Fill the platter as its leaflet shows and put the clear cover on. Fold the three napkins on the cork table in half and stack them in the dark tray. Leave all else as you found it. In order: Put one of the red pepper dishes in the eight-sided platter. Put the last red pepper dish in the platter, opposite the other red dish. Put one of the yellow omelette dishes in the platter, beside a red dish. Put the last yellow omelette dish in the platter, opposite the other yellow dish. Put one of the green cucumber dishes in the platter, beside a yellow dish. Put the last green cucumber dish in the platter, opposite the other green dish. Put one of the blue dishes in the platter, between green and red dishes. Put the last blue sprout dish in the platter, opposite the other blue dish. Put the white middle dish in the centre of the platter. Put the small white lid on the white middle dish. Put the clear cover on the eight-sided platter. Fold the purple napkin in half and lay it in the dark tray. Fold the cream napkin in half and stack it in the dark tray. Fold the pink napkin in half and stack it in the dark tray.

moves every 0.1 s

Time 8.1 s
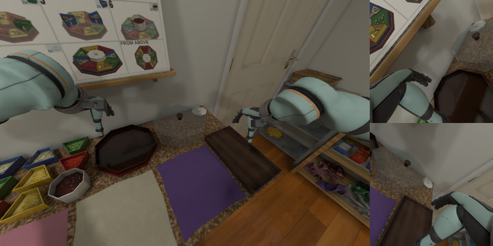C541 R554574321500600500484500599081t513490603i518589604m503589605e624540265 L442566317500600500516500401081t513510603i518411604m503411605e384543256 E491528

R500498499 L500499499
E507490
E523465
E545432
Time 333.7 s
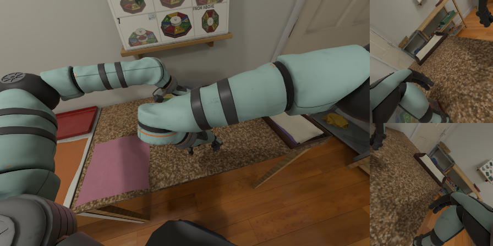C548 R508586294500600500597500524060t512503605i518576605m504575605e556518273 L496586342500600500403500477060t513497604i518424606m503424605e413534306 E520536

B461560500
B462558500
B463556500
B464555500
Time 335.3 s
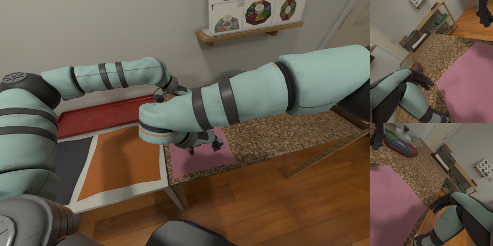C548 R509586294500600500597500524060t512503605i518576605m504575605e554518272 L497586342500600500403500477060t513497604i518424606m503424605e410534305 E520536

hold
hold
hold
hold
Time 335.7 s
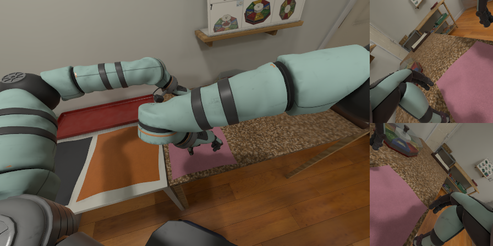C548 R508586294500600500597500524060t512503605i518576605m504575605e552518272 L496586342500600500403500477060t513497604i518424606m503424605e409534305 E520536

R499501498 L499500498
R500504499 L501504499
R501509500499501500500 L502509499501501500500
R501514500 L502514499
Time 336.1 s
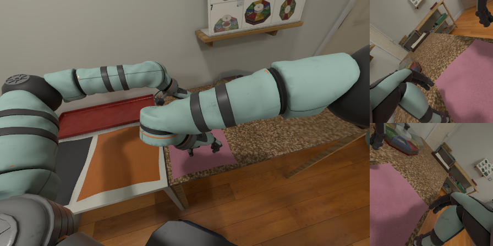C548 R508590294500600499597500523060t512503605i518576605m504575605e552520272 L497590342500600500403500478060t513497604i518424606m503424605e409535305 E520536

R500518499499501499500 L502518499502501500500
R500521499499501499500 L502520499
R500522499499501499500 L502521499502501500500
R500522500499501500500 L502522499502501500500
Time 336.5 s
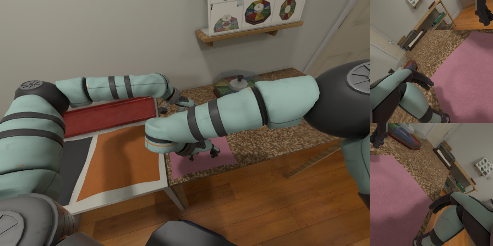C548 R508600294502600497598499521060t512503605i518576605m504575605e550526274 L497600342500600503402501479060t513497604i518424606m503424605e410540306 E520536

R500521500499501500500 L502521499502501500500
R500520499499501500500 L502519499502501500500
R500517499499500500500 L502516499502501500500
R500512499499500500500 L501513499
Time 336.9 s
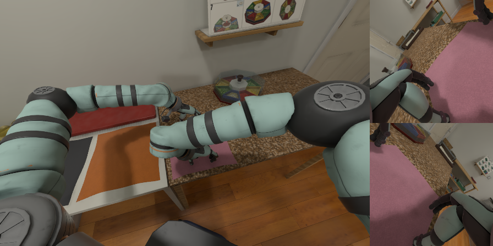C548 R508608294502600495598499520060t512503605i518576605m504575605e548533275 L498608342501600505402502480060t513497604i518424606m503424605e411545307 E520536

R500507499 L501508499501500500500
R501504499e500508501 L501503499
R501501499500500500500e501507501 L501501498
hold
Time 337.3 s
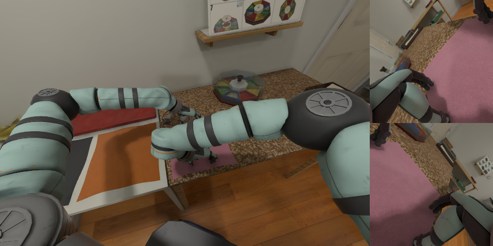C548 R508611294502600494598499520060t512503605i518576605m504575605e548536276 L498611342501600506402502480060t513497604i518424606m503424605e411546307 E520536

hold
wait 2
R501499499
R501500499 L500499499
R501501499 L501500499
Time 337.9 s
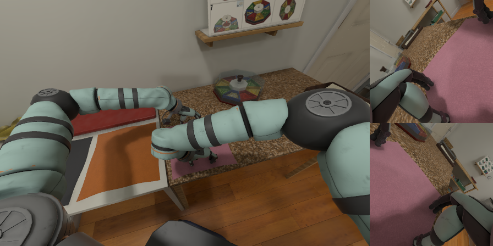C548 R508611294502600494598499520060t512503605i518576605m504575605e548536276 L498611342501600506402502480060t513497604i518424606m503424605e411546307 E520536

R501501499 L501501499
R501502499 L501501499
R501502499 L501501499
R501502499 L501501499
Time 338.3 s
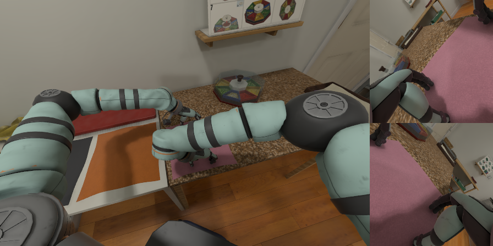C548 R508612295502600494598499520060t512503605i518576605m504575605e548537276 L498612343501600506402502480060t513497604i518424606m503424605e412547307 E520536

R501501499
R501500499 L500500499
hold
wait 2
Rt500505500i500495500m500494500 Lt500494500i500505500m500506500
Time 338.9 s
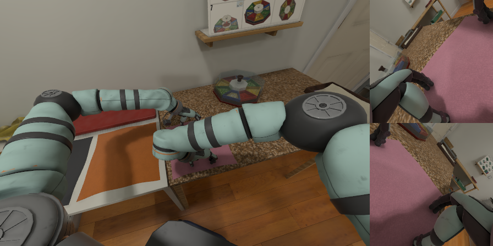C548 R508613295502600494598499520060t512503605i518575605m504575605e548538276 L498613343500600506402502480060t513497604i518424606m503424605e412547308 E520536

Rt500511500i500489500m500489500 Lt500488500i500510500m500511500
Rt500512500i500488500m500488500 Lt500488500i500511500m500512500
Rt500512500i500488500m500488500 Lt500488500i500511500m500512500
Rt501511500i500489500m500495500 Lt500489500i500505500m500505500
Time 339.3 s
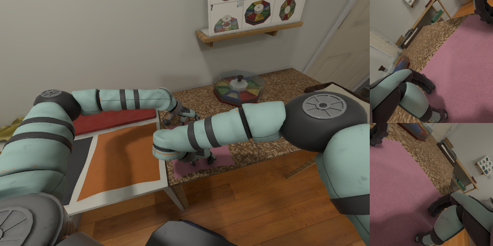C548 R508613295502600494598499520043t512510605i518567606m504563605e548538276 L498613343500600506402501480041t513490605i518436606m503437605e412547308 E520536

Rt501511500i500495500m500495500 Lt500489500i500506500m500505500
Rt501503500i500498500m500499500 Lt501493499i499506499m500503499
Rt501514497i500487497m500492498 Lt502476494i499517495m500510497
Rt503530490i499477493m500487496 Lt504463485i499526490m500515495
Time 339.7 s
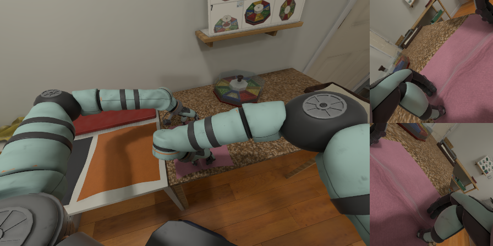C548 R508613295502600494598499520031t512516605i518562605m504558605e548538276 L498613343500600506402501480024t513481604i517446604m503443604e412547308 E520536

Rt505539482i499471489m500484494 Lt504464484i499524490m501515495
Rt504529486i499480492m500487496 Lt502482491i499513495m501510497
Rt498484505i501513504m500510503 Lt501489496i499510497m500504500
Rt498481505i500515504m500514504 Lt501494499i499506499m500501502
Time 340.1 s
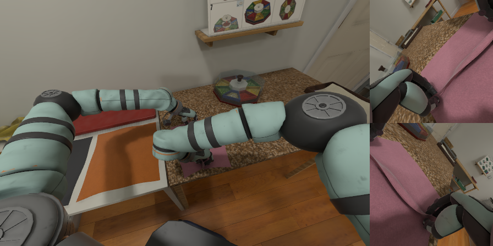C548 R508613295502600494598499520000t515535600i520547602m503547602e548538276 L498613343500600506402502480000t513466600i516455602m504455601e412547307 E520536

Rt497479505i497517504m500515503 Lt501498500i501504500
Rt499491502i498509502m500505501 Lt500500501i500503500m500501501
Rt499495501i499505501m500499500 Lt500501501i500503500
Lt500502501i500501500
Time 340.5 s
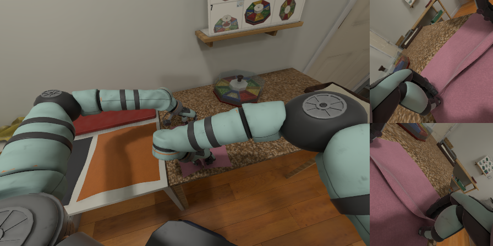C548 R508612295502600494598499520027t512520605i517559606m504560605e548538276 L498613343501600506402502480000t513468602i518456604m504455604e412548308 E520536

R501501498m500498500 Lm500501501
Rt500498500 Lt500502501i500500501
R501500498t500505500i500495500m500495500 Lt500498500i500502500m500501500
R500498498501501501500t500506500i500494500m500495500 Lt501491497i499507498m500504498
R500497498502501501500i500493500m500495500 Lt502484494i499511495m500506497
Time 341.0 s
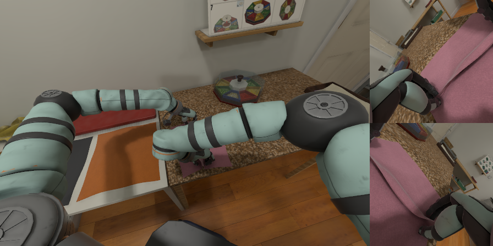C548 R508612295502600495598500520021t512522605i517557606m504555605e548537276 L498613343501600506402502480000t513469603i517457604m504456604e412548308 E520536

R500496498t500506500i500493500m500495500
R500496499501500501500t500505500i500493500m500495500 Lt502484494m500505498
R500498499t500505500i500493500m500494500 Li500511495m500505498
Rt500506500i500493500m500494500 L501498498i500512495m500506498
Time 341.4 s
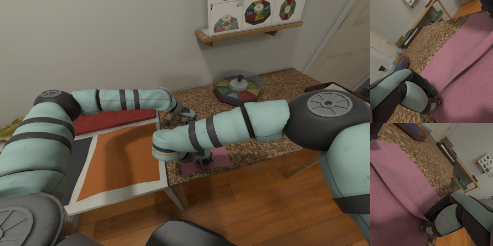C548 R508612295500600497598500520008t513528605i517548606m504549606e549537276 L498613343501600506402502480000t513468603i518457604m503457604e412547307 E520536

Rt500506500i500493499m500494500 L501498498500500501500t502484493
Rt500506500i500492498m500494500
Rt500507500m500494500 L501498499500500501500t502483494i495508497m501506497
Rt500506499i500496499m500495499
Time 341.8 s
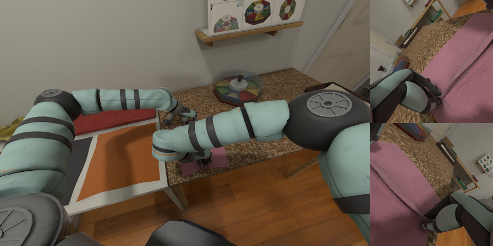C548 R508612295500600497598500520000t513531606i518543606m503543607e549537276 L498612343499600506402501480000t513468603i522460604m503458605e412547308 E520536

Rt501513496i499492497m500495497 L500498499t502483493i495509496m501507497
Rt502523492i498485494m501491496 Lt502482493i495511496
Rt503529489i498482492m501489495
Lt502481492i494511495m500509496
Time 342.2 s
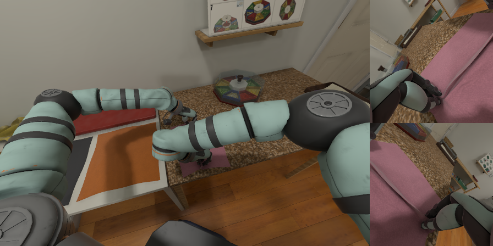C548 R507611295500600497598500520000t513531606i519541605m504543607e549537276 L498612343499600506402500480000t513467604i522461605m504458605e412547308 E520536

Rm500489494
Lm501509496
Lt503480492i496513494
Lm502509496
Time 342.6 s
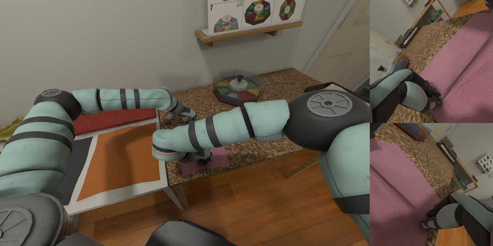C548 R508611295500600497598500520000t513532606i518542605m505543607e549537276 L498612343499600505402500480000t512468604i519460605m503459606e412547308 E520536

R500498499 L501497499
R500497499 L501495499
R501495499 L500493499t504479491i498514493
R501492498 L500491499
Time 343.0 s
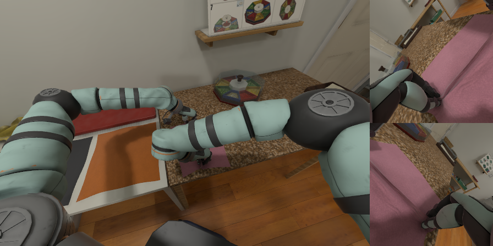C548 R507611295500600496598500520000t513532606i518542605m505543607e549536276 L498611343499600505402500480000t511468604i518460605m504459606e412546307 E520536

R501491498 L501490498
R501490498 L501489498
R501490499 L501488499
R501490499 L501487499e502493501
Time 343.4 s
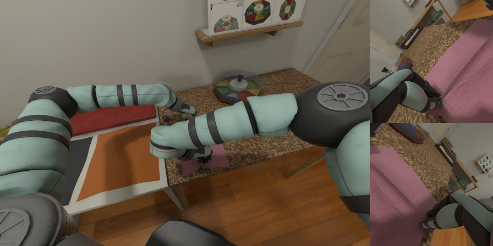C548 R508607294500600497598500520000t513532606i518542605m505543607e549533276 L498607343499600506402500480000t511468604i518460605m504459606e412544307 E520536

R501489499 L500487499
R500487499500499500500 L500486499
R500486498 L500485498499500500500
R501486498501499500500 L500484498
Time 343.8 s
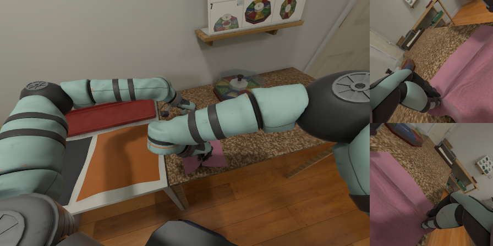C548 R507602294500600497598500521000t513532606i518542605m505543607e549529275 L498601342499600505402500480000t511468604i518460605m504459606e411541307 E520536

R501485499 L500483499499499500500
R502484499 L500482499
R502483499501500500500 L499481499499499500500
R501483499501499500500 L499481498498499500500
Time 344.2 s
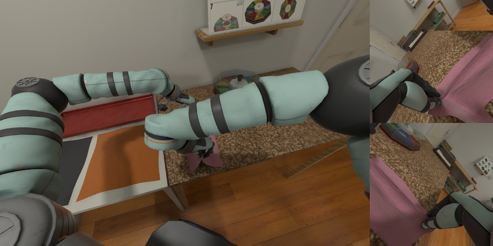C548 R508595294500600498598500521000t513532606i518542605m505543607e550524274 L498594342499600503402500479000t511468604i518460605m504459606e410537306 E520536

R501483498 L500482498
R501483498501499500500 L500481499499500500500
R501482499 L500481499499499500500
R501482499 L500481499499499500500
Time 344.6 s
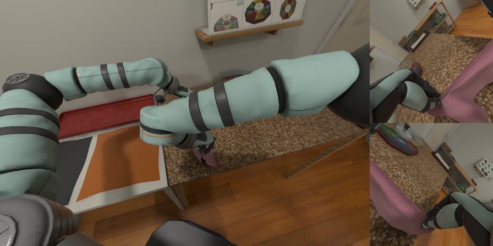C548 R508589294500600499597500523000t513532606i518542605m505543607e551518272 L497587342500600501402500478000t511468604i518460605m504459606e410534305 E520536

R501483499e504493498 L500481498
R501483499 L500481498499500499500
R502483499501499501500 L500482499
R502483499 L500482499
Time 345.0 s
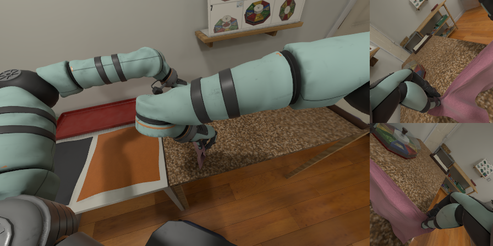C548 R508582295500600500597500523000t513532606i518542605m505543607e553515271 L497579342501600500403501477000t511468604i518460605m504459606e410532305 E520536

R501482499500500500500 L501482499
R501484498 L501483499
R501486498 L500486498
R501490499 L500489498
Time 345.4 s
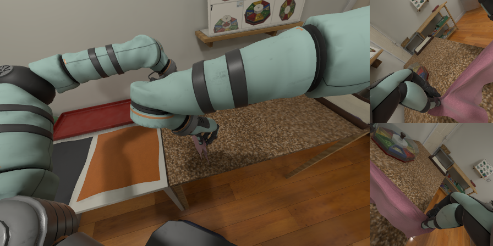C548 R509575295500600500597500523000t513532606i518542605m505543607e553510268 L497573342501600500403501477000t511468604i518460605m504459606e410530304 E520536

R501493499 L501492499
R501495499 L501495499
hold
hold
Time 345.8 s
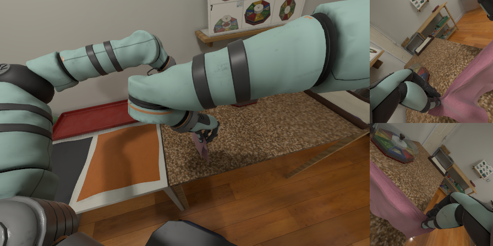C548 R509573295500600500597500523000t513532606i518542605m505543607e553509268 L497571342501600500403501477000t511468604i518460605m504459606e410529304 E520536

hold
hold
hold
hold
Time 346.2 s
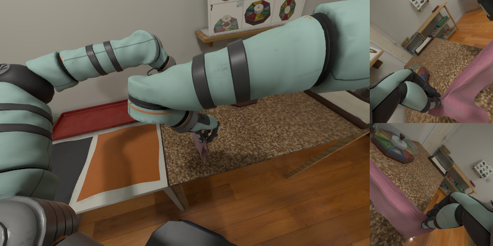C548 R509573295500600500597500523000t513532606i518542605m505543607e553509268 L497571342501600500403501477000t511468604i518460605m504459606e410529304 E520536

hold
hold
hold
hold
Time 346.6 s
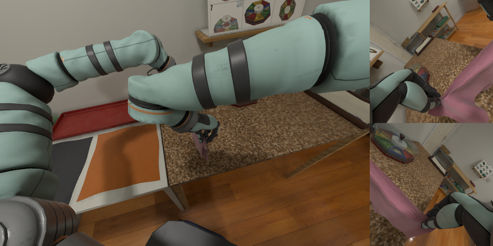C548 R509573295500600500597500523000t513532606i518542605m505543607e553509268 L497571342501600500403501477000t511468604i518460605m504459606e410529304 E520536

hold
hold
hold
hold
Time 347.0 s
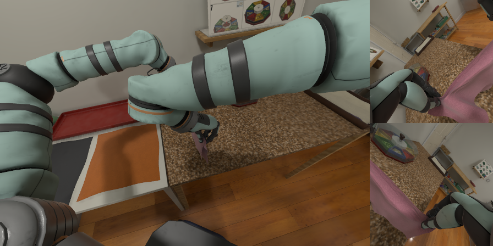C548 R509573295500600500597500523000t513532606i518542605m505543607e553509268 L497571342501600500403501477000t511468604i518460605m504459606e410529304 E520536

hold
hold
hold
hold
hold
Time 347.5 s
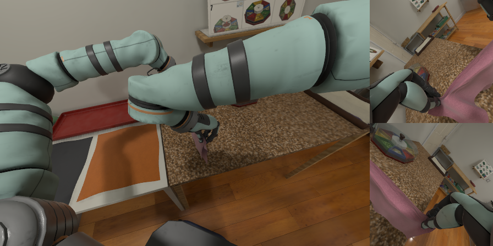C548 R509573295500600500597500523000t513532606i518542605m505543607e553509268 L497571342501600500403501477000t511468604i518460605m504459606e410529304 E520536

L501498499501500501500
L501498499502500501500
L500498498503500501500
L500498498504500501500
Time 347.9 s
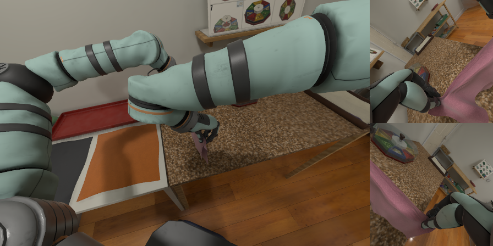C548 R509573295500600500597500523000t513532606i518542605m505543607e553509268 L497571342499600503403500477000t511468604i518460605m504459606e410529304 E520536

L501498498506500501500
L501499498507500501500
L501499498508500502500
L501498498508500502500
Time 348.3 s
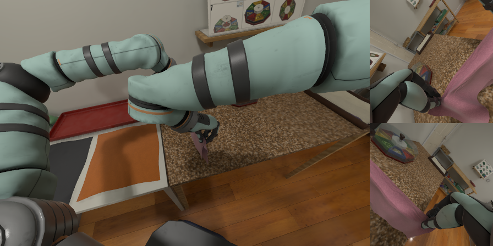C548 R509573295500600500597500523000t513532606i518542605m505543607e553509268 L497571343497599514403500477000t511468604i518460605m504459606e409528303 E520536

L500498498507500502500e500496500
L500498498506500502500
L501498498506500501500
L501499499505500501500
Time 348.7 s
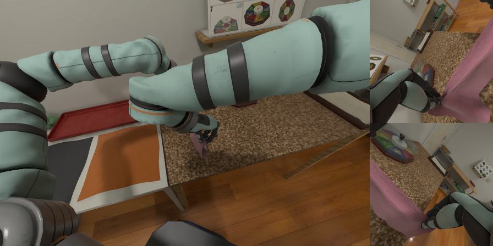C548 R509574295500600500597500523000t513532606i518542605m505543607e553509268 L497571343495597523403500477000t511468604i518460605m504459606e408527303 E520536

L500499499503500501500
hold
hold
hold
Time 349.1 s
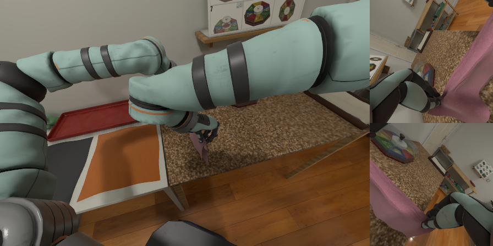C548 R509574295500600500597500523000t513532606i518542605m505543607e553509268 L497571343494597524403500477000t511468604i518460605m504459606e408527303 E520536

hold
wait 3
R501498498
R501496498 L501499499
R501495498
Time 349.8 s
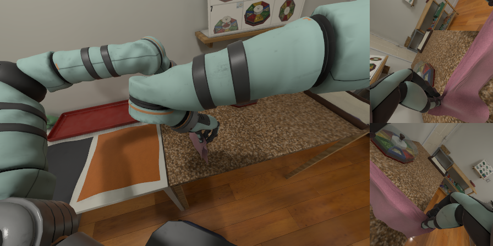C548 R509573295500600500597500523000t513532606i518542605m505543607e553509268 L497571343494597524403500477000t511468604i518460605m504459606e408527303 E520536

R501494498
R500494498
R500495498
R501496498 L500499498
